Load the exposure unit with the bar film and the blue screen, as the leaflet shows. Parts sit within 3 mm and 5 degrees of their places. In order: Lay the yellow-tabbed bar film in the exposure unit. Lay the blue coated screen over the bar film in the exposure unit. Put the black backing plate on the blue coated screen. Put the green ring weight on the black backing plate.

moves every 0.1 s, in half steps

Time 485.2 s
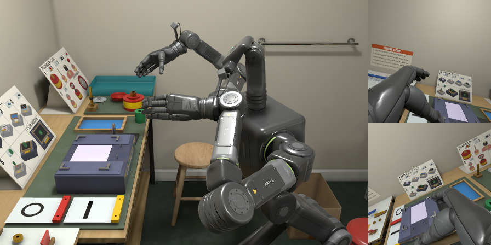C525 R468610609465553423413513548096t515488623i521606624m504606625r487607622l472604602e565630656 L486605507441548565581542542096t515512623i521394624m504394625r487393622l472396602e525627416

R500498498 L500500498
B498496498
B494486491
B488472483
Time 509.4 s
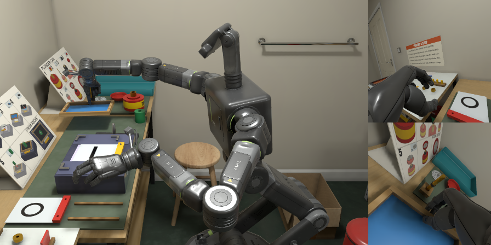C525 R384673688500599489492511599008t516537626i521560627m503559626r490540566l479539560e466627672 L424658490426567502553556564032t515476624i524430625m506429625r490459566l479461560e527652447

R504424499
R502444500
R502470500
hold
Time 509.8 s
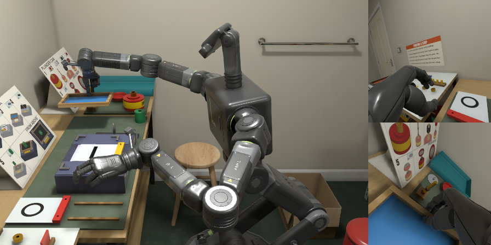C525 R384664688500599489492511599008t516537626i521560627m503559626r490540566l479539560e466622670 L424658490426567502553556564032t515476624i524430625m506429625r490459566l479461560e527652447

hold
hold
hold
hold
hold
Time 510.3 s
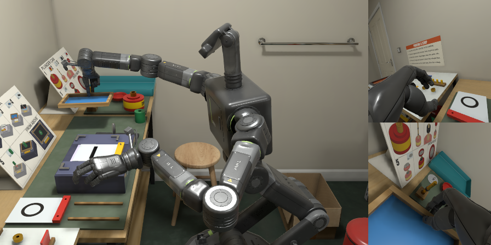C525 R384664688500599489492511599008t516537626i521560627m503559626r490540566l479539560e466622670 L424658490426567502553556564032t515476624i524430625m506429625r490459566l479461560e527652447

R504496499498500500500
hold
hold
R505496477500492500500
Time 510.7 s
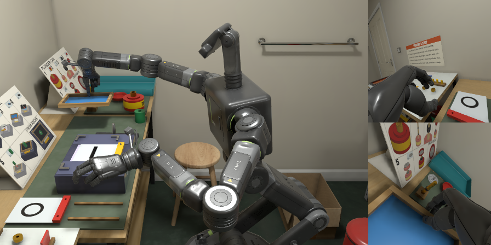C525 R384664688500599488492512599008t516537626i521560627m503559626r490540566l479539560e466622670 L424658490426567502553556563032t515476624i524430625m506429625r490459566l479461560e527652447

R507496453500482500500
R510496424500474500500
R509496408498468502500e510496517
R510498398498462502500e510494513
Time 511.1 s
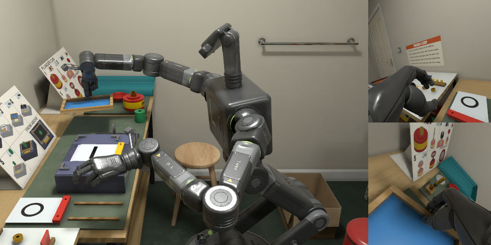C525 R385664673502599489472511595008t516537626i521560627m503559626r490540566l479539560e468622674 L424658490426567502553556564032t515476624i524430625m506429625r490459566l479461560e527652447

R511496393498460502500
R511496393498462500500
R512496395498462500500
R511498393498462500500
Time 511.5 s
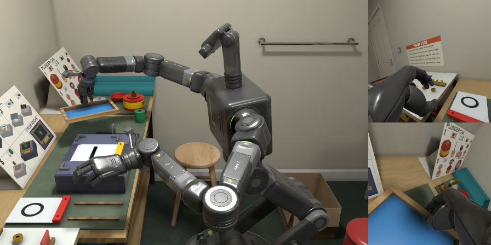C525 R387664652504599489448511584008t516537626i521560627m503559626r490540566l479539560e468622674 L424658490426567502553556564032t515476624i524430625m506429625r490459566l479461560e527652447

R512496395498462502500e490498483
R511496393498460502500e487492478
R512496395500462502500e484494472
R510498396500462502500e481496466
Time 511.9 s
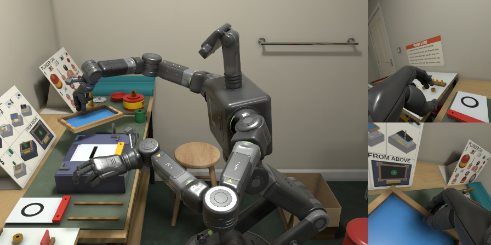C525 R389664630505599491427510567008t516537626i521560627m503559626r490540566l479539560e466621670 L424658490426567502553556564032t515476624i524430625m506429625r490459566l479461560e527652447

R510498396498462500500
R511496393498460500500
R512498395498462502500
R512496395498462502500
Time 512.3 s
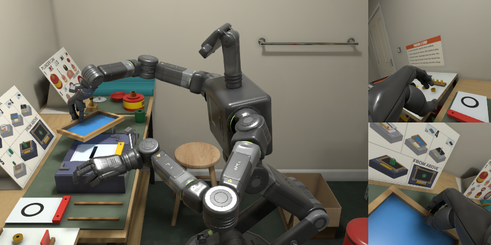C525 R391664609507599492411509545008t516537626i521560627m503559626r490540566l479539560e462621663 L424658490426567502553556564032t515476624i524430625m506429625r490459566l479461560e527652447

R512498395498462502500e481498454
R512496395498462502500e481496448
R510496396500462502500e482498444
R510496398500462500500e484500442
